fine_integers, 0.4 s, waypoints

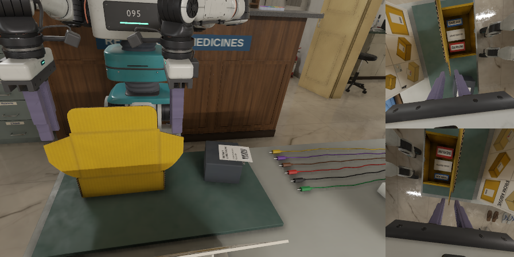R 611 -152 1036, 1 -1 -100, 100 8 0, 30. L 590 132 1036, 0 0 -100, -100 -7 0, 30. Base. Camera 1079 102 1329, -84 12 -53, 11 99 5
61122,-15179,103635,21272,23000,-30,2996,58963,13159,103649,-23007,21385,44,3000,0,0,0

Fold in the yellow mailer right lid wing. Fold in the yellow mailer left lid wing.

61021,-15381,98726,21373,22906,-23,2996,59150,12989,98689,-22919,21497,84,3000,-6,0,0
